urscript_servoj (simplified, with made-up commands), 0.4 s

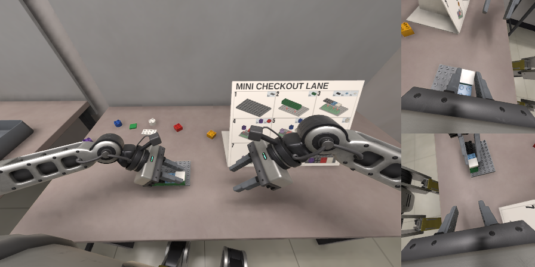R joints 58 49 -68 128 -90 68 -31, 307 -50 106, -12 58 -81, 98 21 0, 48. L joints 15 68 -41 132 -96 45 -36, 312 122 54, 15 -73 -67, -98 -20 0, 31. Torso joints 343. Base. Camera 119 15 457, 68 13 -72, 19 -98 0
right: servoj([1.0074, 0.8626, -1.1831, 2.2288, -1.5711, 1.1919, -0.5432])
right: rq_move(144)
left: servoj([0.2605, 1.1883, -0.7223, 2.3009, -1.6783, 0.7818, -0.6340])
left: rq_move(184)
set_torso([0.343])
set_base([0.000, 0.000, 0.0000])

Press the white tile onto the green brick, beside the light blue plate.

left: servoj([0.2504, 1.1799, -0.7307, 2.2881, -1.6871, 0.7733, -0.6464])
left: rq_move(207)
set_base([0.000, 0.000, -0.0003])
